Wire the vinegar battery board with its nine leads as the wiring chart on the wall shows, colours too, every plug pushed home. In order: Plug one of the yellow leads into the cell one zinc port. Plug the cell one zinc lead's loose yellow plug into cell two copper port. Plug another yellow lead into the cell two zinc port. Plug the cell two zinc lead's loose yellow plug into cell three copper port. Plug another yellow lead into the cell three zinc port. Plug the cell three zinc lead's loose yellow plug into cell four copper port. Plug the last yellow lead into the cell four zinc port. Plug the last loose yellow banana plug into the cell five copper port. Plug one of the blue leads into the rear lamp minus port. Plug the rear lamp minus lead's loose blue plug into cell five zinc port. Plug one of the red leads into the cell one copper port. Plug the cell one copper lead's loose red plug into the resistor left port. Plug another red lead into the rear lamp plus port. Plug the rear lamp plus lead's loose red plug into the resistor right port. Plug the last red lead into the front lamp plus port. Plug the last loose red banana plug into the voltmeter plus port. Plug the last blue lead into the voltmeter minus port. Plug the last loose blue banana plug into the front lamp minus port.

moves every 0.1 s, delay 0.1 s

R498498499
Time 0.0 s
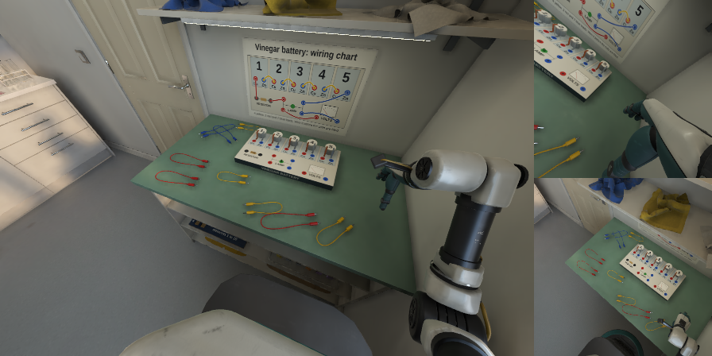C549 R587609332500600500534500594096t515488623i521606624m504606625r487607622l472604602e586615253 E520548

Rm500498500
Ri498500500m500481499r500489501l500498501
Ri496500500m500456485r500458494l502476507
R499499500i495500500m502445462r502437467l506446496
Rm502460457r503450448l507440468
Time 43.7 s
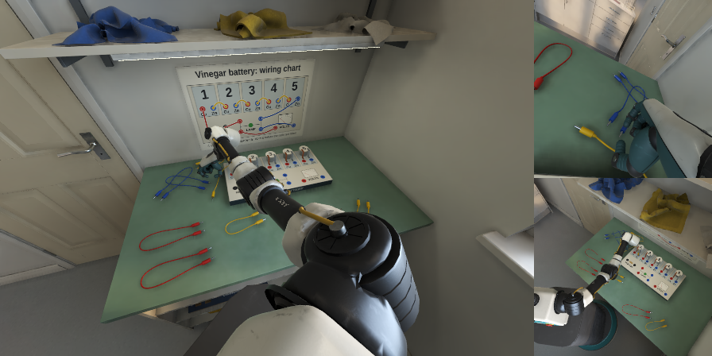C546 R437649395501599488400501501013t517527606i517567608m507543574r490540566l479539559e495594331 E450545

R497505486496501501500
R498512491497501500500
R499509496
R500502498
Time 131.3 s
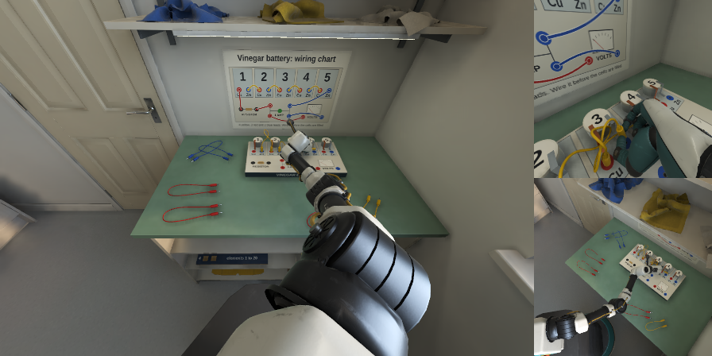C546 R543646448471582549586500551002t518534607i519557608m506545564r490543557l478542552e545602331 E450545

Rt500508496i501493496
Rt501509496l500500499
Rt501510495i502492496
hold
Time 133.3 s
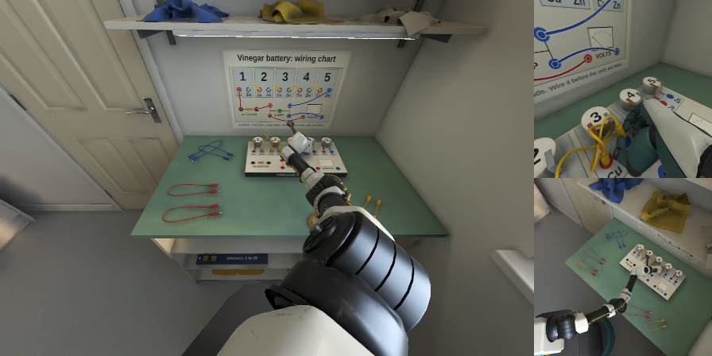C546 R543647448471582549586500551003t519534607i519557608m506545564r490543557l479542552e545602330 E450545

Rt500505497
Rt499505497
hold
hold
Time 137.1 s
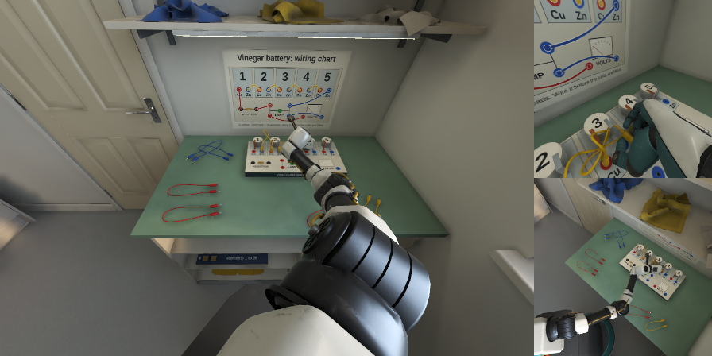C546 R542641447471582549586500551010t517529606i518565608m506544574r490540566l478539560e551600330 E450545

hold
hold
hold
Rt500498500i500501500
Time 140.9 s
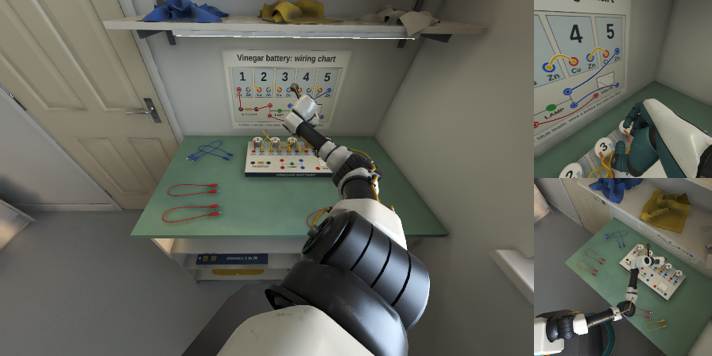C546 R542608447471582549586500551013t517526606i518564607m506544573r490540565l478539559e561585334 E450545

Rt500502500i500502500m500500501r500500501
hold
hold
B500499500
B499495500
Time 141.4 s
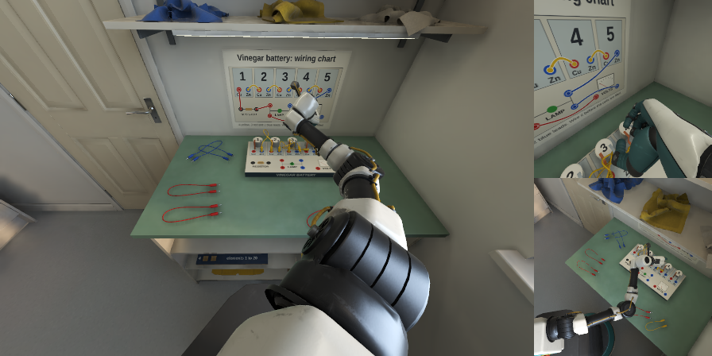C546 R542607447471582549586500551011t517529606i518566607m506544574r490540566l479539560e562584334 E450545

B497488500
B496482499
B495476499
B493471499
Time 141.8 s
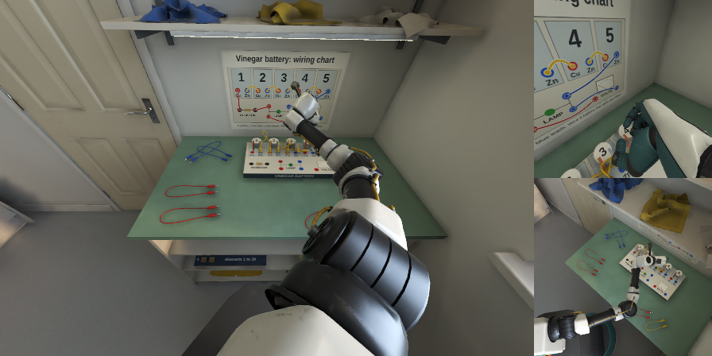C546 R543607447471582549586500551011t517529606i518566607m506544574r490540566l479539560e562584335 E450545

B492467499
B492464499
B492461499
B491460499
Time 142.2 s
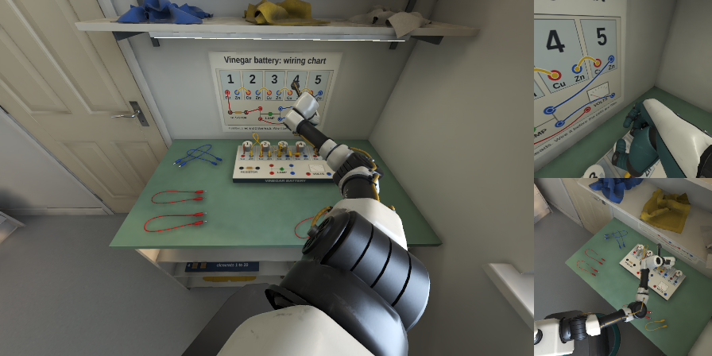C546 R543607447471582549586500551011t517529606i518566607m506544574r490540566l479539560e562584334 E450545

R500498499 B491460499
B491460499
B491462499
B492465499
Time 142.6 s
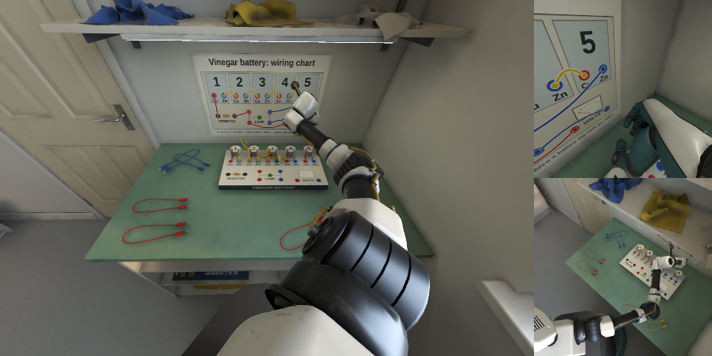C546 R542607447471582549586500551011t517529606i518566607m506544574r490540566l479539560e561584334 E450545

B493468499
B494472499
B494477500
B496483500
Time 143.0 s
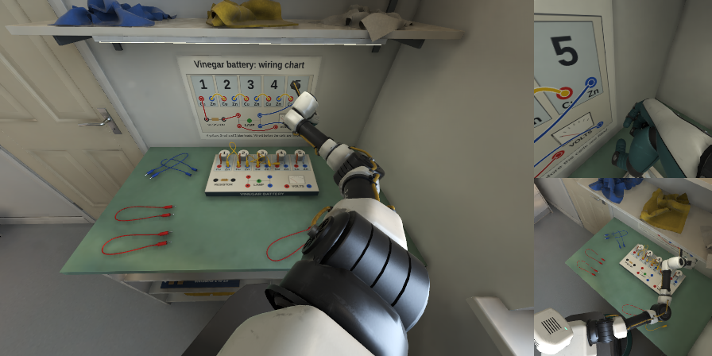C546 R542607446471582549586500551011t517529606i518566607m506544574r490540566l479539560e561584334 E450545

B498489500
B499495500
hold
hold
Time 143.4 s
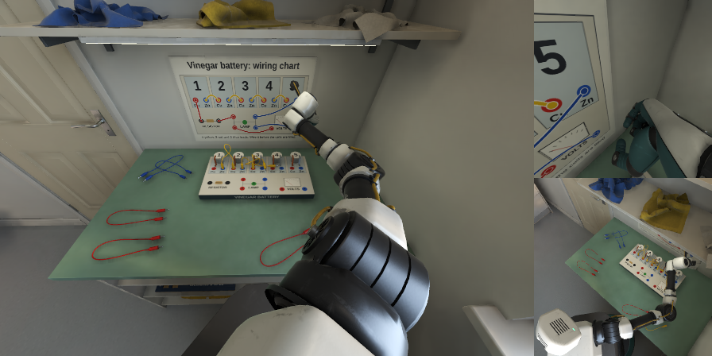C546 R542607446471582549586500551011t517529606i518566607m506544574r490540566l479539560e561584333 E449545

hold
hold
hold
hold
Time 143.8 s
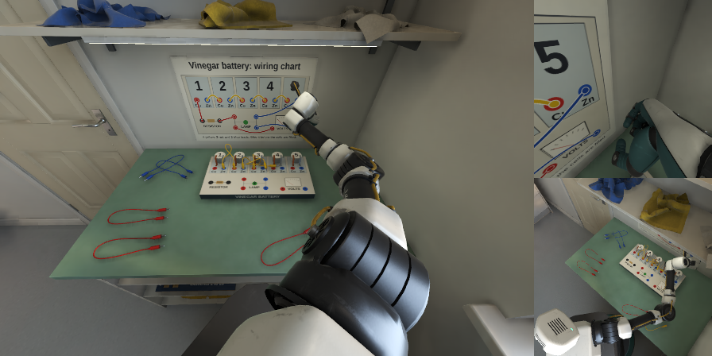C546 R542607447471582549586500551011t517529606i518566607m506544574r490540566l479539560e562584334 E450545

hold
hold
R495500495498497498500
R490502492495493496500
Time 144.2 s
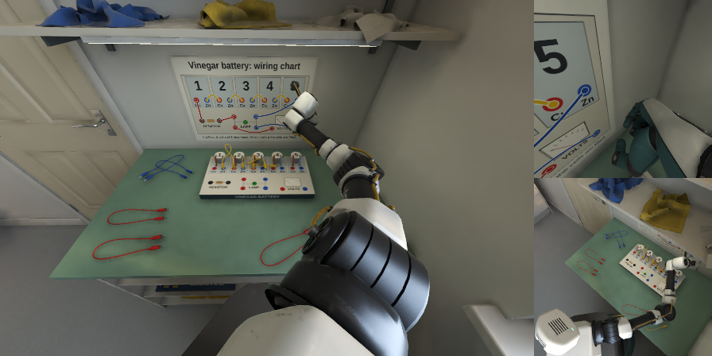C546 R542607447471582549586500551011t517529606i518566607m506544574r490540566l479539560e561584334 E450545

R483505490491487494500
R479506488487482491500
R478507488486477489500
R479507489485474489500
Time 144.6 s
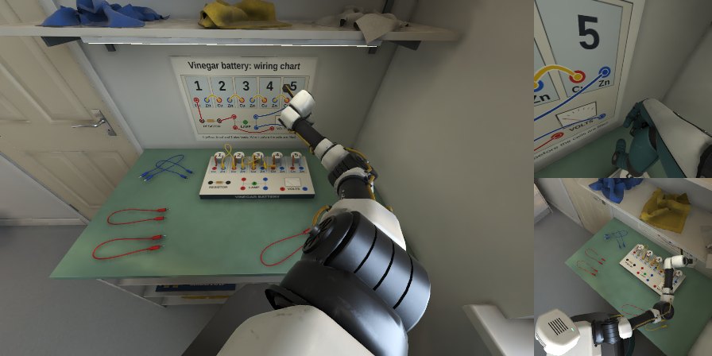C546 R535610442472591530573500568011t517529606i518566607m506544574r490540566l479539560e558586335 E450545

R481506490486472490500
R481506490487470490500
R482506490488469491500
R482506490489468492500
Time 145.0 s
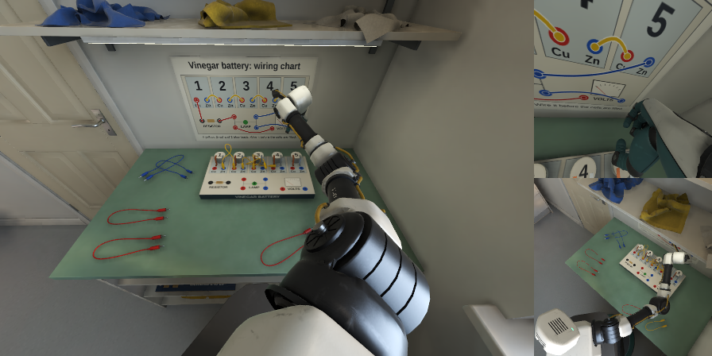C546 R527614437480598501540507591011t517529606i518566607m506544574r490540566l479539560e550587337 E450545

R483505490491467493500
R482505489493465493500
R483505489494464494500
R484505489496464496500
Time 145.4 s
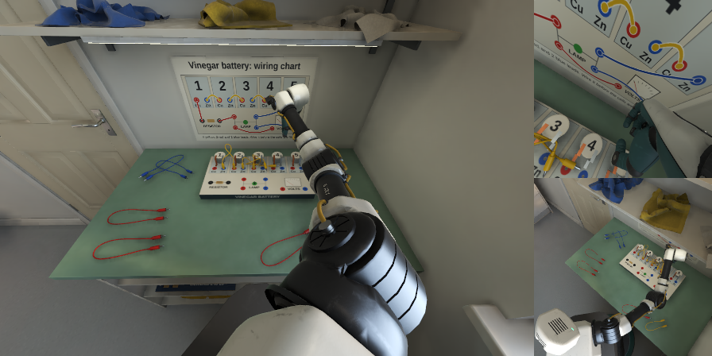C546 R521617433495598482494518598011t517529606i518566607m506544574r490540566l479539560e541586340 E450545

R484505489498464498500
R484505488499464498500
R484505488501464499500
R484505487502464500500
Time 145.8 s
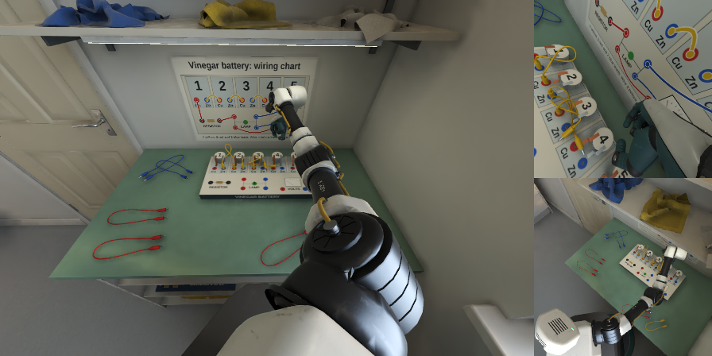C546 R514620429509597479447522582011t517529606i518566607m506544574r490540566l479539560e535584342 E450545

R485505486504464502500
R485505486506464503500
R486505485507465504500
R484506484508466505500
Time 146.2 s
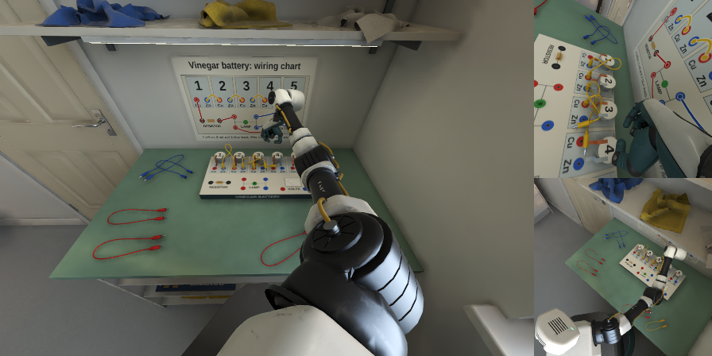C546 R508624425514599492412516545011t517529606i518566607m506544574r490540566l479539560e535584342 E450545

R483508484510466506500
R482510483511466507500
R483512483511470507500
R484515484511474507500
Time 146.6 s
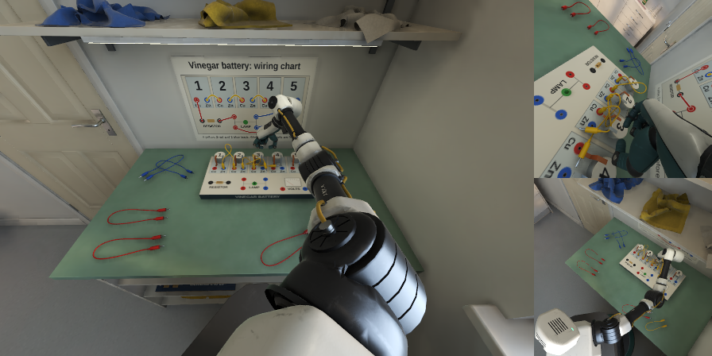C546 R500628419504599512400505499011t517529606i518566607m506544574r490540566l479539560e539587340 E450545

R489515489507484505500
R494513494503493503500
R498507496
hold
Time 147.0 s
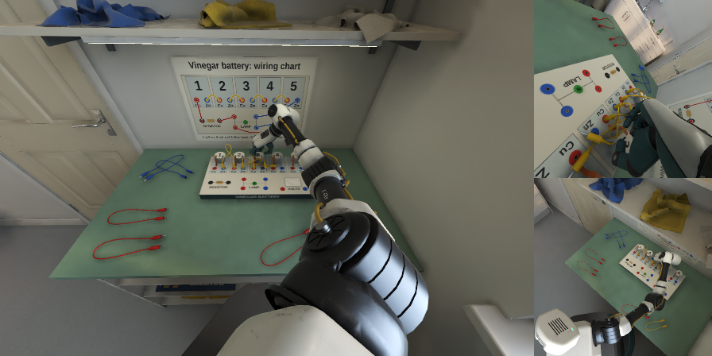C546 R495635417495598520402500479011t517529606i518566607m506544574r490540566l479539560e541591338 E450545

R500498498
hold
R501498498
R503500497498499499500
R505502495496498499500
R507505493493496498500
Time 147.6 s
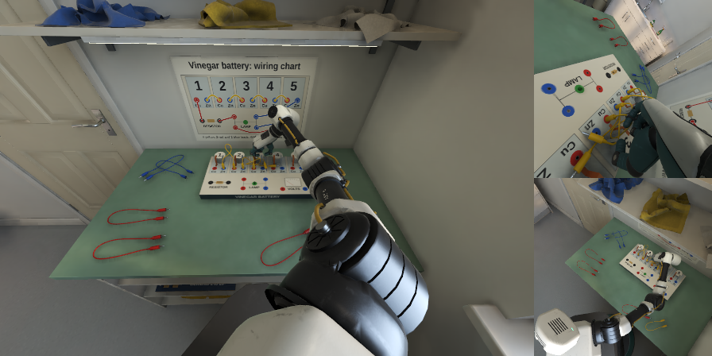C546 R496635416496598519402500479011t517529606i518566607m506544574r490540566l479539560e541591338 E450545

R509507492490495497500
R507511492491496498500
R505515492494497498500
R504517494
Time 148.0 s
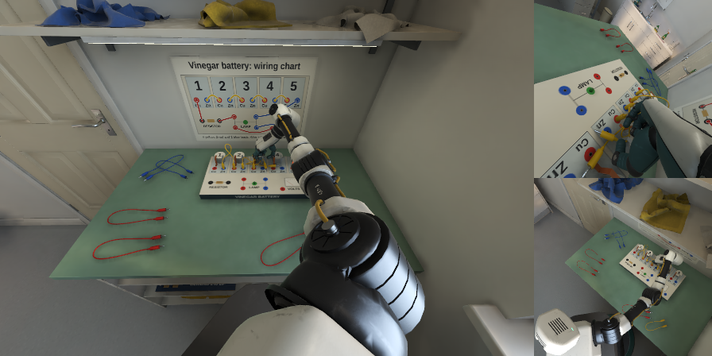C546 R499639414497600507404499473011t517529606i518566607m506544574r490540566l479539560e532587341 E450545

R502515495
R501510496
R500505497
R500502497
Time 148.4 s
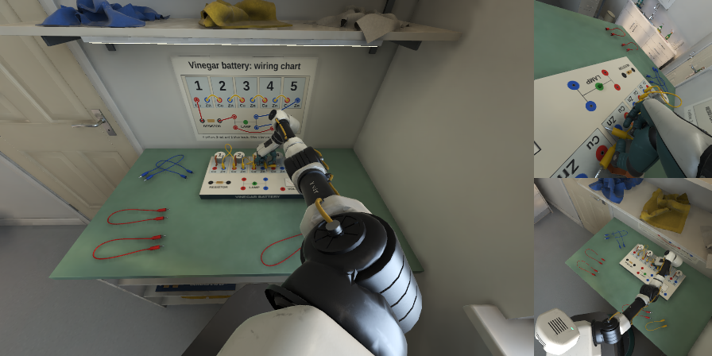C546 R500646413499600505404500472011t517529606i518566607m506544574r490540566l479539560e527586342 E450545

R500501496
hold
hold
Rt500505500i500496500
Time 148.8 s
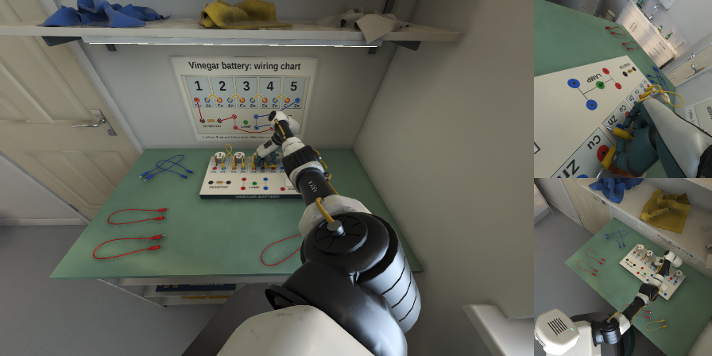C546 R500648413498600505404500472011t517529606i518566607m506544574r490540566l479539560e526585343 E450545

R500499497
Ri500495500
Ri500495500
Ri500495500
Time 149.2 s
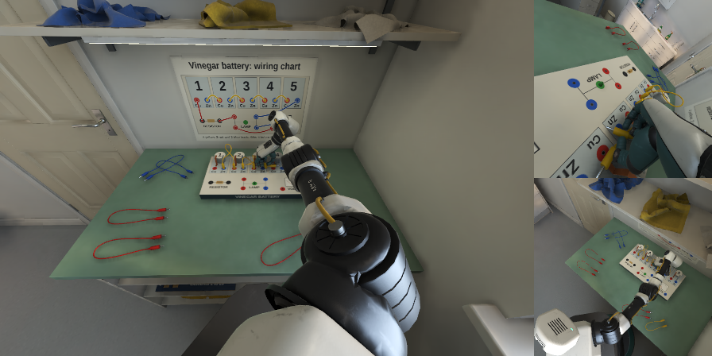C546 R500648413498600505404500472004t517533606i518562608m506544574r490540566l479539560e525584343 E450545

Rt500501500i500495500
Rt500502500i500495500
Rt500499500i500499500
Rt501504498i501495497m500500499r500500499l500500499
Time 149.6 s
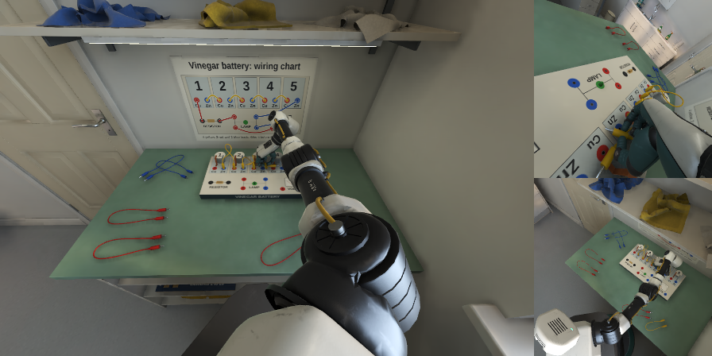C546 R500648413498600505404500472001t517534607i518557609m506544574r490540566l479539560e525584343 E450545

Rt501509496i502492495m500500497r500500497l500500497
Rt501511495i502490494
Rm500500497r500500497l501500497
Rm500500497r500500497
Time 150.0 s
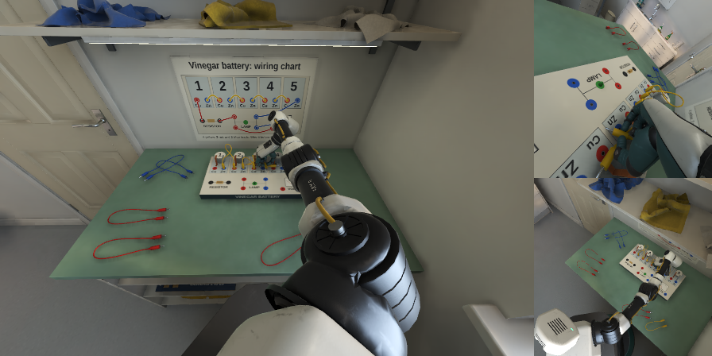C546 R500648413498600505404500472001t518534606i518557608m506544572r490540564l479539557e525584343 E450545

Rm500500497l500500498
Rm500500497r500500497l500500498
hold
Ri502489494m500500497r500501497l500501498
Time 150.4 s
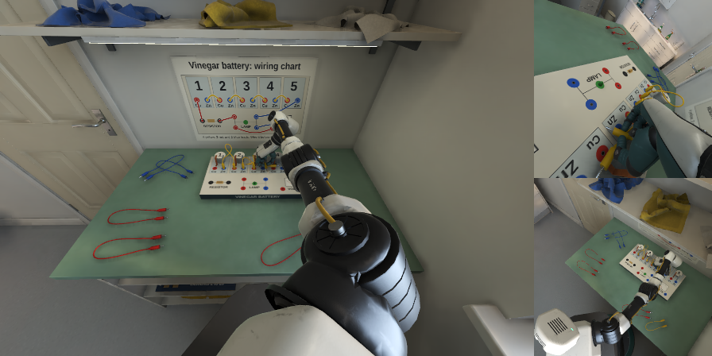C546 R500648413498600505404500472001t518535606i518557608m507544568r490540561l479540554e525584343 E450545

hold
Rm500500497r500501497l500501498
hold
hold
Rt501511494m500501498r500501498l500501499
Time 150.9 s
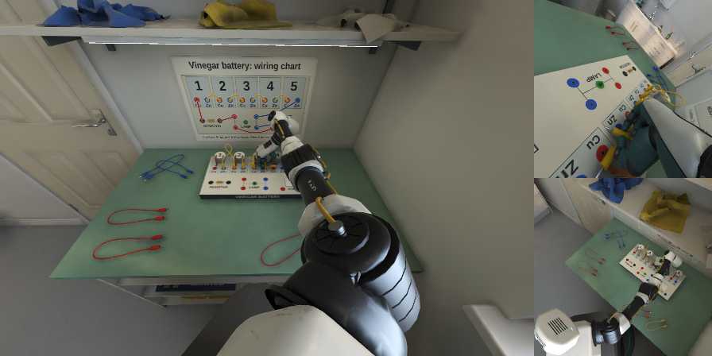C546 R500648413499600505404500472001t518535607i518557608m507544564r490542558l478541552e525584343 E450545

hold
hold
hold
hold
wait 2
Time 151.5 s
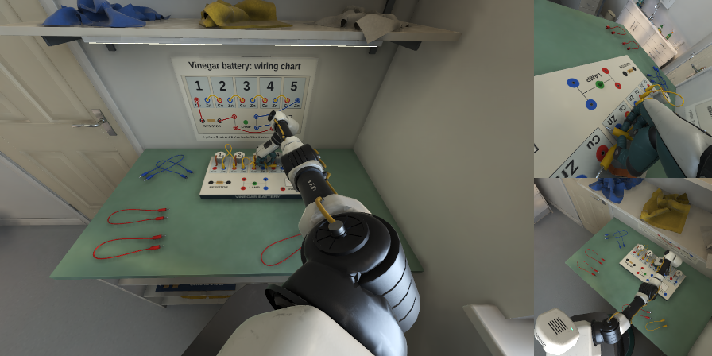C546 R500648413499600505404500472001t518535606i518557608m507545562r490543557l478542551e525584343 E450545

R502497496
R502496495t501515492i503486491
R503492494498500501500t501516491i503485490
R505487492497499501500t502516491
R509481489497498501500t501512494i502488493r499501499
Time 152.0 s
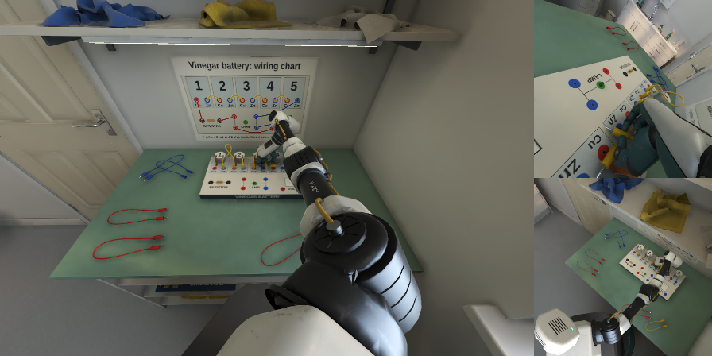C546 R501647413499600504404500472001t518535607i519557609m507545562r490543556l478542551e527585342 E450545

R515479486496497500500t501507496i501492495
R521479486496498500500t501508496i501490494
R522480488496498500500t501507496i501491495
R523482489496498500500
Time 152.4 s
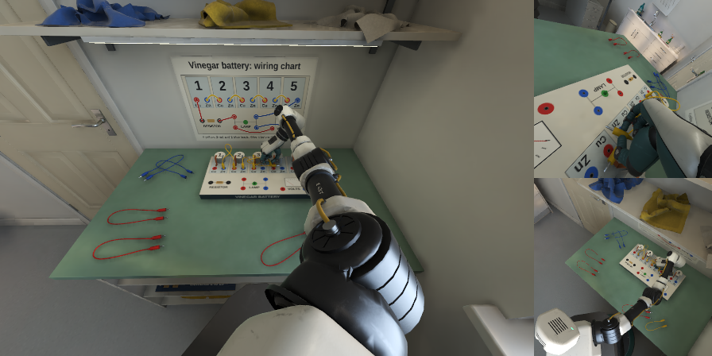C546 R506640409498600499405498469001t518535607i519557609m507545562r490543556l478542551e535586341 E450545

R522482491497498499500
R523483492i501492495
R524484492499499498500
R523485493500499498500
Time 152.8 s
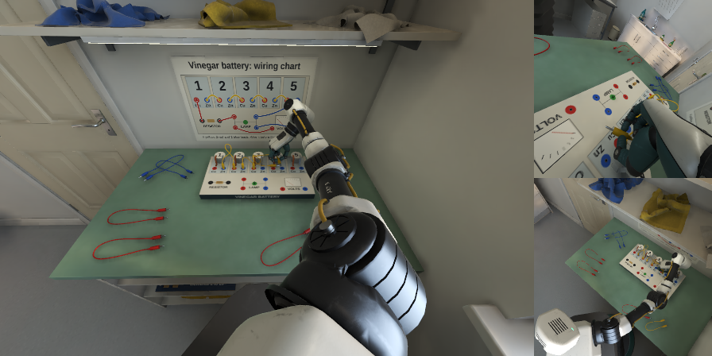C546 R516633406500600495406498466001t518535607i519557609m507545562r490543556l478542551e544584341 E450545

R520487494
R515490495
R509494496
R503496497
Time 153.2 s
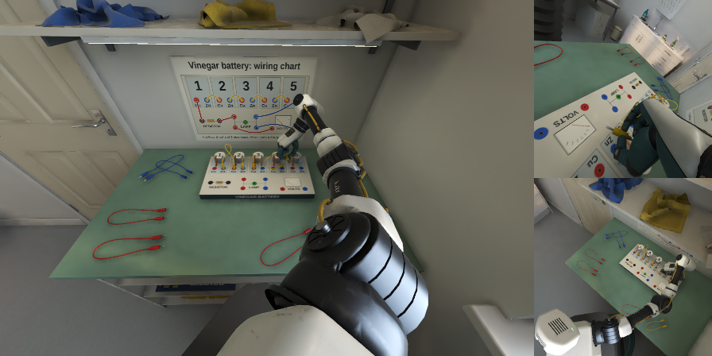C546 R524629405501600495406499466001t518535606i518557609m507545562r490543556l478542551e551581340 E450545

hold
hold
R500498497
hold
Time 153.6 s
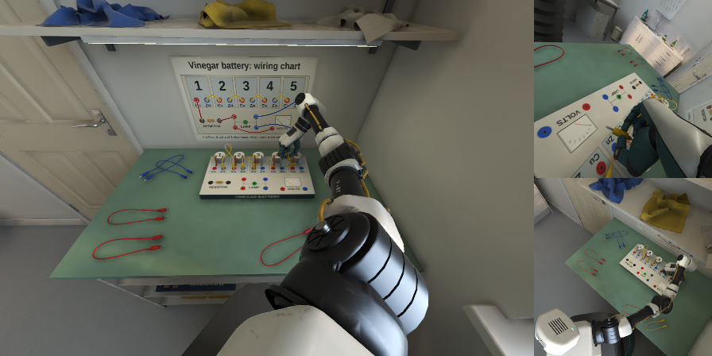C546 R525628405501600494406499466001t518535606i518557609m507545562r490543556l478542551e552580340 E450545

hold
hold
hold
hold
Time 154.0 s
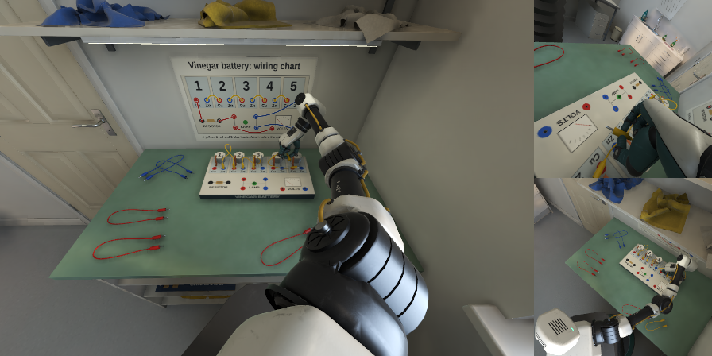C546 R525628405501600494406499466001t518535606i518557609m507545562r490543556l478542551e552580340 E450545

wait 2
R500496497501500499500
R500492497501500497500
R501488497502501494500
R502485498504502490500
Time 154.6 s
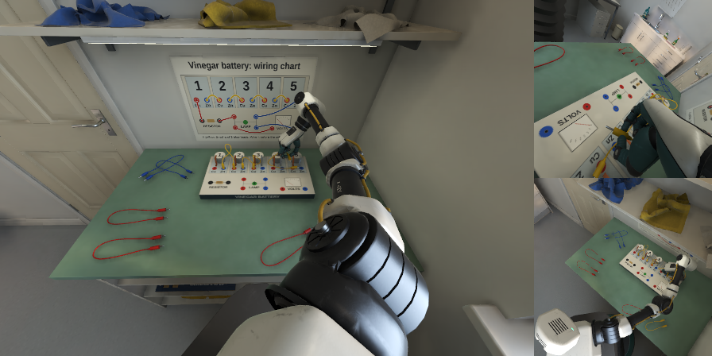C546 R525627404504600495406502466001t518535606i518557609m507545562r490543556l478542551e552580339 E450545

R504484498505503485500
R505483497506504481500
R506482497507506480500
R507478497509510478500
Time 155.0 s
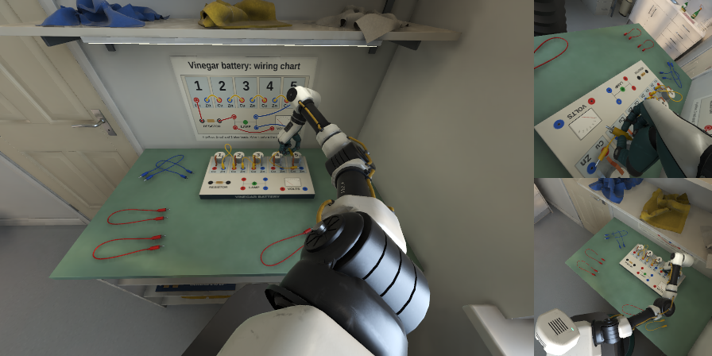C546 R528620405527596502408526471001t518535606i518557609m507545562r490543556l478542551e556580338 E450545

R507476496511514477500
R506477495513519479500t501508496i502491495
R506480495512522483500t501510495i502490494
R506483496510525489500t501511494i502488493
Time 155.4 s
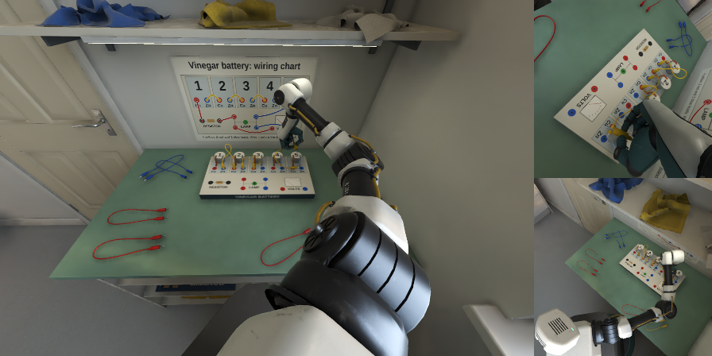C546 R532611404556583507417556499001t518535606i519557609m507545562r490543556l478542551e560578337 E450545

R507486497506526494500t501513493i503487492
R509490498502528498500t501509496i501491494
R510495498499529503500t501507497i500492495
R509498498495529507500
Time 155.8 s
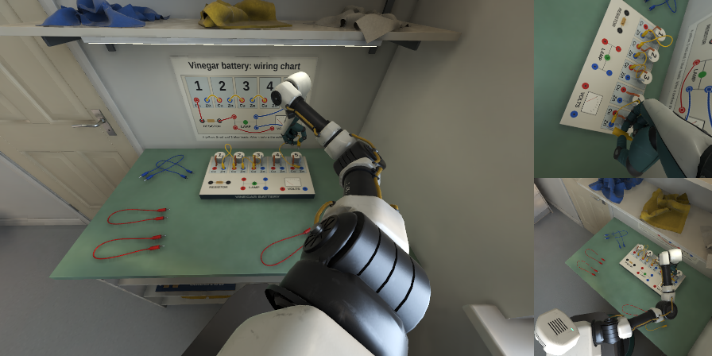C546 R535607403561578489428561533001t518535607i518557609m507545562r490543556l478542551e561578337 E450545

R508500496490529511500t501508496i502491495
R504501495486527516500t501507496i502492495
R502498495484525520500
R498494495484522523500
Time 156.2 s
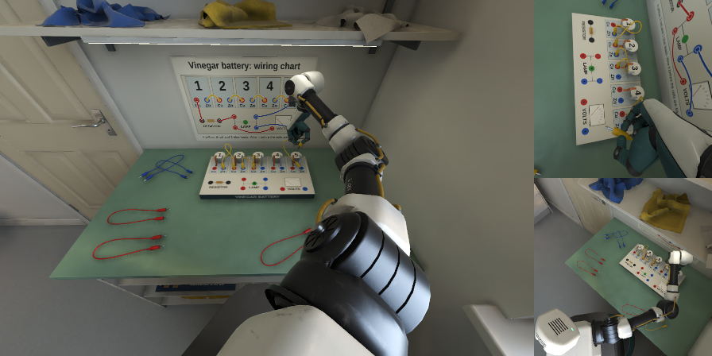C546 R537607401535582455435556552001t518535607i519557609m507545562r490543556l478542551e561574338 E450545

R495491494483519526500
R492486493484516528500
R489481493485514529500
R488474494487511531500
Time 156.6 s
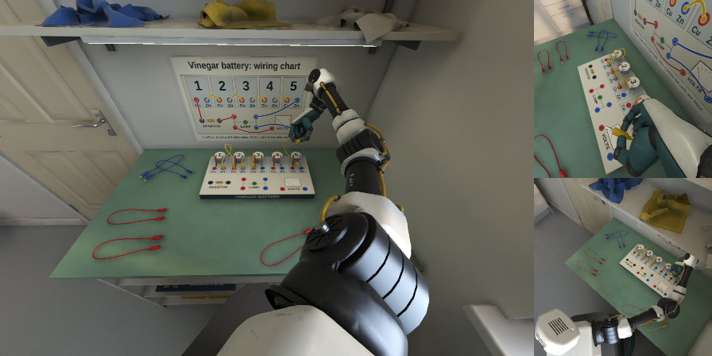C546 R533603398489573432430543557001t518535606i520557608m507545562r490543556l478542551e561570339 E450545

R487470494490507532500
R489468492495502532500t501508496i501491495
R490468490500497532500
R492470488506493529500t501510495i501490494
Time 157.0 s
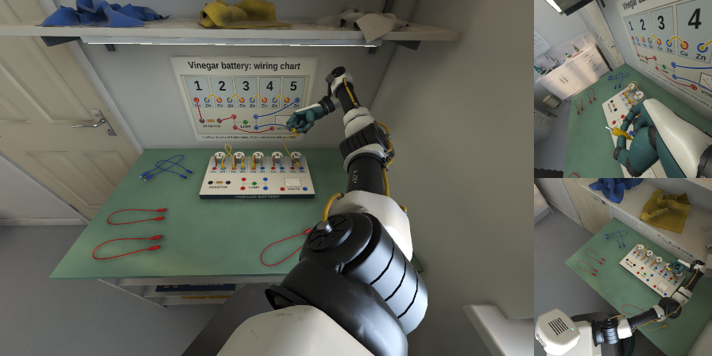C546 R527590397456551426420516559001t518535606i519556609m507545562r490543556l478542551e562566339 E450545

R493473487511491526500t501509496i501491495
R495479486516490523500t501510495i501490494
R495485486519490520500t501512494i502489493
R497491490513494512500t502513493i503487492
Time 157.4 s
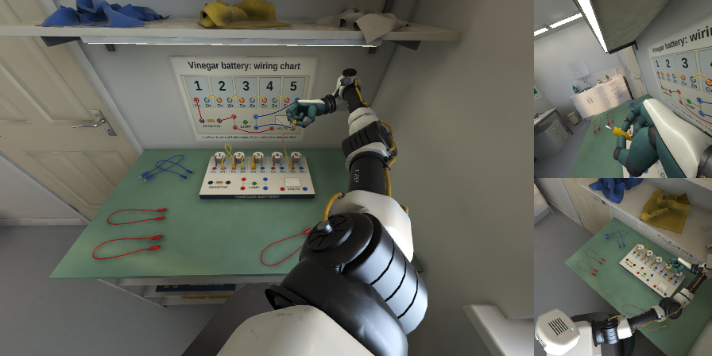C546 R525580393448546428415475546001t518535606i518556608m507545562r490543556l478542551e563565339 E450545

R498496494t501509496i502491495
Rt500507496i501492495
R498499496500500500500
hold
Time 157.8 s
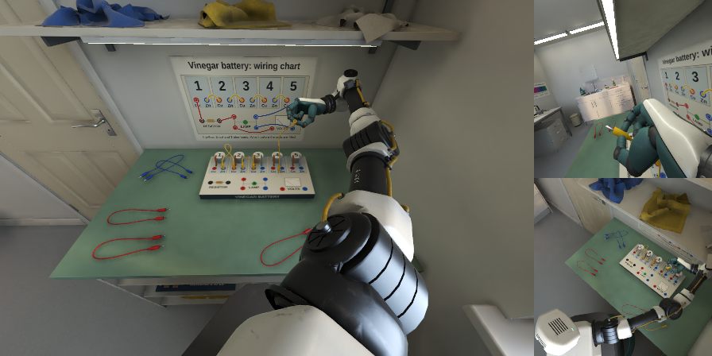C546 R524579392447548430415466540001t518534606i518556608m507545562r489543556l478542551e563565338 E450545

Rt501508497
R499498496
R499498495502499501500
R496500490512494506500
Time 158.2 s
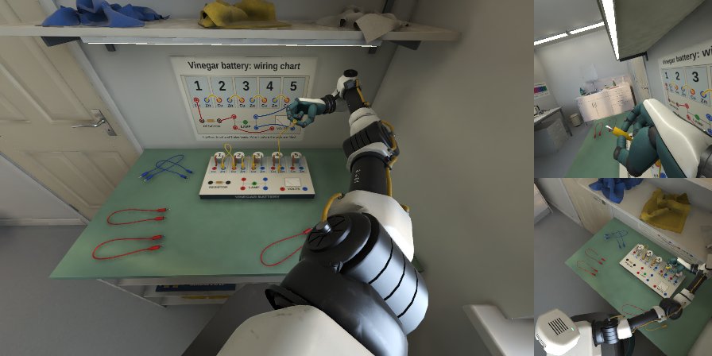C546 R524579392447548430415466540001t518534607i518556608m507545562r490543556l478542551e563565338 E450545

R492503485523489511500
R491508484530486512500
R491512485532486512500t501508496
R491515488532486513500
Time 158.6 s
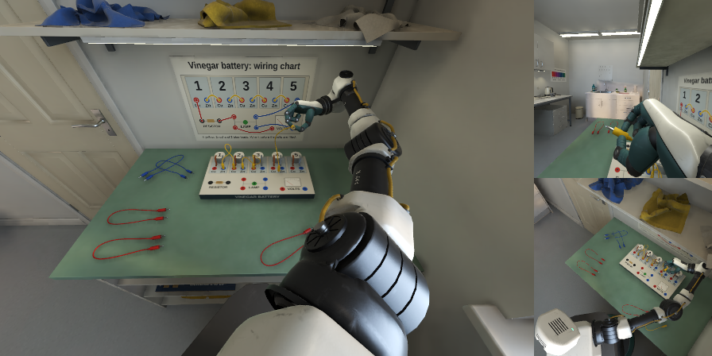C546 R522583388450563440418445511001t518534607i518556608m507545562r490543556l478542551e564565338 E450545

R492518490532487513500
R492519492533487514500
R492519493532487514500
R491518494531487515500
